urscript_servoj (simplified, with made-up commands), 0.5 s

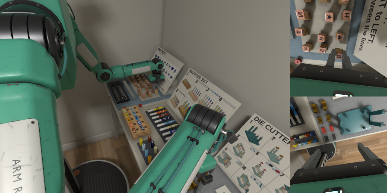R joints -4 60 -5 123 60 -98 31, 405 -424 266, 0 0 -100, 0 -100 0, 110. L joints 24 5 3 67 2 -91 84, 622 315 55, 0 1 -100, 100 -3 0, 19. Torso joints 880. Base. Camera 187 -626 740, 28 76 -59, 94 -34 1
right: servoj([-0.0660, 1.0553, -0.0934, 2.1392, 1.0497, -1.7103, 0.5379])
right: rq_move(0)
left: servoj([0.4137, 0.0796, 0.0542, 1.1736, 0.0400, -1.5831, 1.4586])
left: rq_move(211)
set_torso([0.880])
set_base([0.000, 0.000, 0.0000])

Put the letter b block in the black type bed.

right: servoj([-0.0690, 1.0555, -0.0924, 2.1404, 1.0484, -1.7085, 0.5382])
left: servoj([0.2409, 0.0916, 0.1017, 1.4659, 0.0628, -1.7101, 1.4451])
left: rq_move(255)
set_base([0.000, 0.000, -0.0005])
